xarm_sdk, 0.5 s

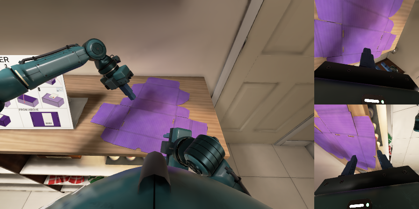R 321 -32 80, 47 30 -83, -88 17 -44, 60. L 515 94 128, -13 -49 -86, -23 -83 50, 0. Base. Head -1 48. Camera 108 -1 526, 67 -1 -74, -1 -100 0
right.set_servo_cartesian([320.7, -32.2, 79.5, -151.9, 20.3, -90.5])
right.set_gripper_position(461)
left.set_servo_cartesian([515.0, 93.9, 128.0, 149.8, 0.0, -15.5])
left.set_gripper_position(0)
base.move(0.0, 0.0, 0.0)
head.move(-0.8, 47.7)

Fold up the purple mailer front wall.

right.set_servo_cartesian([313.7, -19.8, 75.5, -152.6, 22.7, -93.9])
left.set_servo_cartesian([515.7, 89.0, 121.9, 149.8, 0.0, -15.5])
base.move(0.0, 0.2, 0.0)
head.move(-0.9, 47.7)
